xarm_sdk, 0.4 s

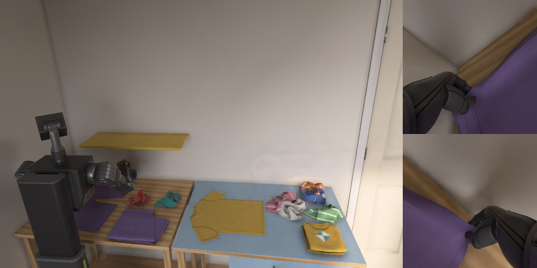R 674 -76 836, 3 0 -100, 100 -5 3, 0, tips 12 40 101, 18 51 106, 3 48 106, -11 41 103, -24 43 92. L 595 331 822, 3 1 -100, -98 -20 -3, 0, tips 17 -39 101, 18 -51 106, 4 -47 105, -11 -42 102, -24 -44 91. Base. Camera -1153 -872 1906, 93 13 -36, 12 -99 -5
right.set_servo_cartesian([673.5, -76.5, 836.2, 178.0, 0.1, 87.1])
right.set_gripper_position(0)
right.move_thumb(12.0, 40.0, 100.8)
right.move_index(17.6, 50.6, 105.9)
right.move_middle(2.9, 48.3, 105.6)
right.move_ring(-10.6, 41.5, 102.5)
right.move_little(-23.6, 43.1, 91.7)
left.set_servo_cartesian([595.4, 330.6, 822.0, -178.4, 0.1, -78.7])
left.set_gripper_position(0)
left.move_thumb(17.3, -39.1, 101.2)
left.move_index(18.4, -51.3, 106.0)
left.move_middle(4.1, -47.0, 105.2)
left.move_ring(-10.8, -42.0, 102.0)
left.move_little(-23.6, -43.6, 91.4)
base.move(0.0, 0.0, 0.0)

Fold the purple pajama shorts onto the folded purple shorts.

right.set_servo_cartesian([649.8, -76.6, 881.2, 174.5, 0.0, 87.1])
right.move_thumb(17.9, 66.0, 83.8)
right.move_index(16.6, 26.6, 94.9)
right.move_middle(3.9, 35.3, 99.6)
right.move_ring(-10.6, 41.2, 102.4)
right.move_little(-23.5, 43.5, 91.7)
left.set_servo_cartesian([587.9, 331.0, 842.9, -175.1, -0.2, -80.5])
left.move_thumb(18.4, -64.9, 83.9)
left.move_index(16.1, -27.1, 94.6)
left.move_middle(4.2, -36.0, 99.7)
left.move_ring(-10.7, -41.3, 101.7)
left.move_little(-23.6, -42.8, 91.4)
base.move(-0.1, 0.0, 0.0)
